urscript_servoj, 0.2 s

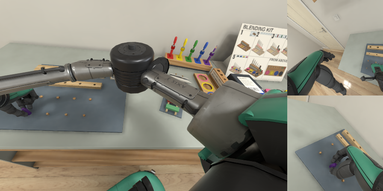R joints 96 -7 -93 73 47 -86 95, 548 160 832, 1 3 -100, 98 -19 0, 14, tips 15 33 125, 24 61 125, 7 62 126, -10 41 66, -21 38 59. L joints 147 49 -79 82 84 -114 45, 485 288 1289, 0 0 -100, -95 -30 0, 96, tips 15 12 123, 21 -106 124, 4 -106 125, -13 -107 122, -28 -104 102. Torso joints 175. Base. Head -32 39. Camera 163 -46 1214, 51 -42 -76, -52 -84 11
servoj([1.6747, -0.1148, -1.6240, 1.2799, 0.8243, -1.5009, 1.6516]) # right
rq_move(219) # right
set_thumb([0.015, 0.033, 0.125]) # right
set_index([0.024, 0.061, 0.125]) # right
set_middle([0.007, 0.062, 0.126]) # right
set_ring([-0.010, 0.041, 0.066]) # right
set_little([-0.021, 0.038, 0.059]) # right
servoj([2.5638, 0.8514, -1.3774, 1.4321, 1.4678, -1.9887, 0.7864]) # left
rq_move(0) # left
set_thumb([0.015, 0.012, 0.123]) # left
set_index([0.021, -0.106, 0.124]) # left
set_middle([0.004, -0.106, 0.125]) # left
set_ring([-0.013, -0.107, 0.122]) # left
set_little([-0.028, -0.104, 0.102]) # left
set_torso([0.175])
set_base([0.000, 0.000, 0.0000])
set_head([-0.5658, 0.6825])

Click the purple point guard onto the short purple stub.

rq_move(255) # right
set_thumb([0.015, 0.038, 0.125]) # right
set_index([0.024, 0.056, 0.125]) # right
set_middle([0.007, 0.056, 0.126]) # right
set_little([-0.021, 0.039, 0.059]) # right
set_head([-0.5659, 0.6811])
